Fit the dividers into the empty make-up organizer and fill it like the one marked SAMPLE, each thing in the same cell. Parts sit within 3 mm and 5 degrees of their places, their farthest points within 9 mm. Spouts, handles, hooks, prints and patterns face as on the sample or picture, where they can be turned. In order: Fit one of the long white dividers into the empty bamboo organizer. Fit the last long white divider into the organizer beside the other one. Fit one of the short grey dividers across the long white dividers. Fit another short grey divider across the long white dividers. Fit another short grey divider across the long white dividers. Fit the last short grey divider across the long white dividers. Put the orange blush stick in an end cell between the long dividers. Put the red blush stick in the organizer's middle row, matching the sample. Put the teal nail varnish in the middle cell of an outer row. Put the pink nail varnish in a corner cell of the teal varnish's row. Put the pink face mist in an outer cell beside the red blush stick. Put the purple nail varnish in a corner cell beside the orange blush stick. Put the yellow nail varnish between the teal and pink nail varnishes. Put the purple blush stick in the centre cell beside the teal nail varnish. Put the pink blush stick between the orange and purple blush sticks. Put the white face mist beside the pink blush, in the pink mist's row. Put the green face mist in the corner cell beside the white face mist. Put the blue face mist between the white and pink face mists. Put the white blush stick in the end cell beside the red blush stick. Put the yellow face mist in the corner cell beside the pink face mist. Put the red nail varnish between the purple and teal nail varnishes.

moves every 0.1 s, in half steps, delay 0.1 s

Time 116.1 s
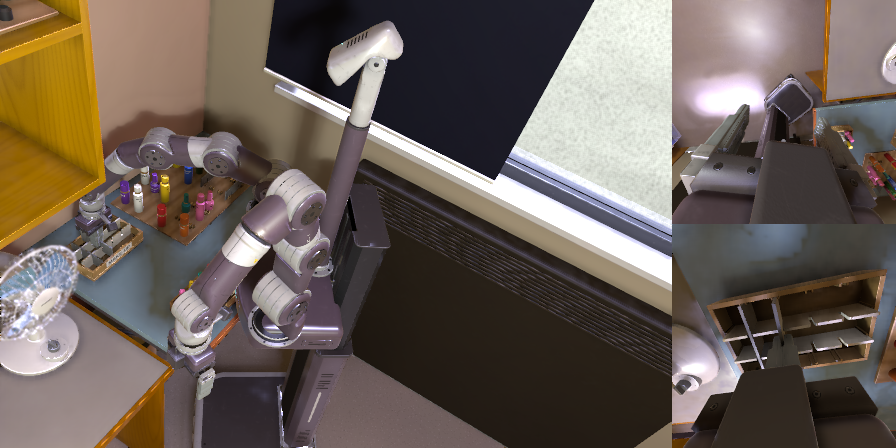C543 R390844540500600500546500589003e439737538 L485772398499600500432500573094e523669435

R503512501
R503512501
R501512502
R501512502
R503512501
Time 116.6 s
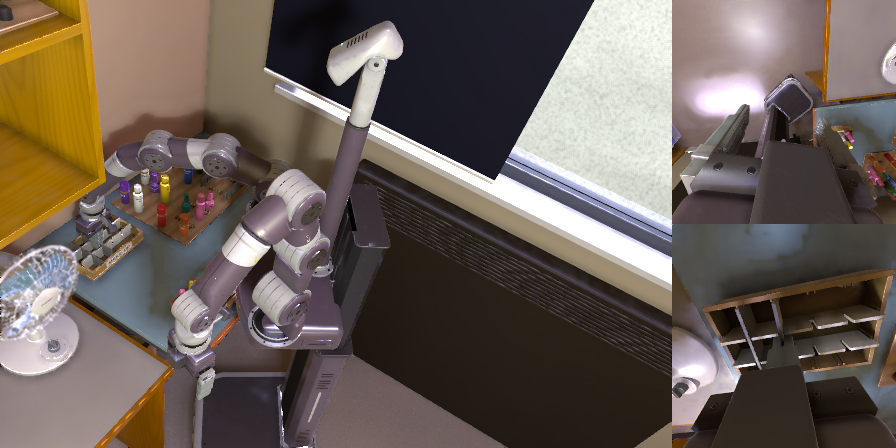C543 R390846540500600500546500589003e439739538 L485772398499600500432500573094e523669435

R503512501
R501512502
R501512502
R503514501
R503518501
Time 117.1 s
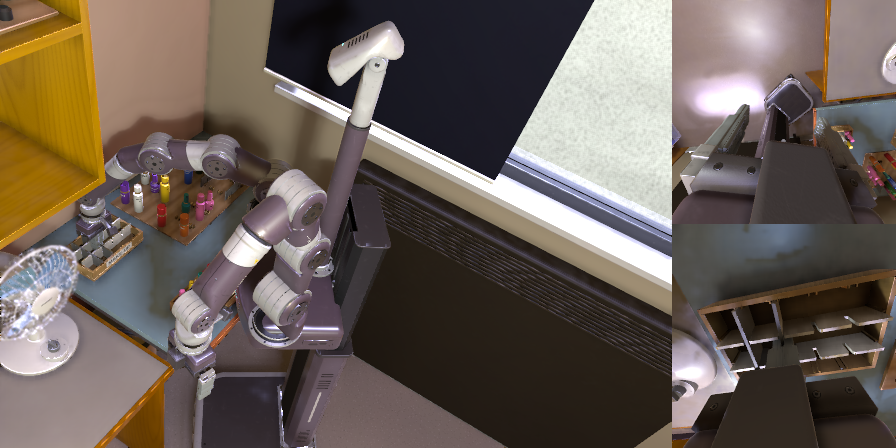C543 R390848540500600500546500589003e438741538 L485772398499600500432499573094e523669435

R503520501
R498500501
R501500502
hold
hold
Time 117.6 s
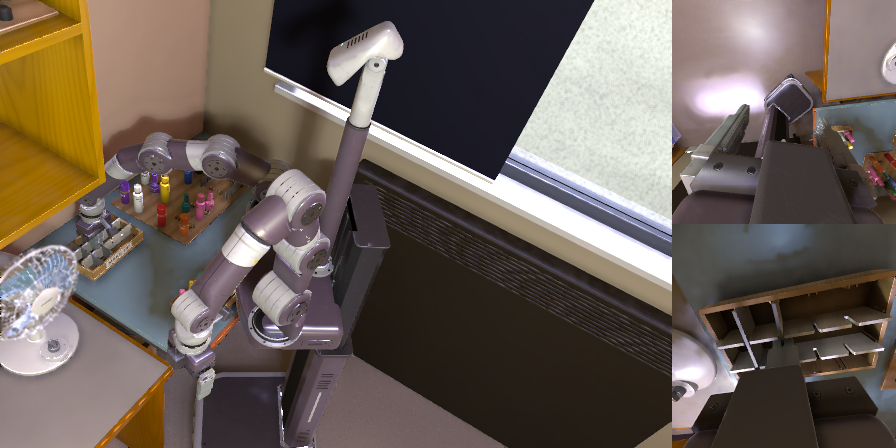C543 R390848540500600500546500589003e439741538 L484772398499600500432500573094e523669435

hold
hold
R503500501500500500511
hold
hold
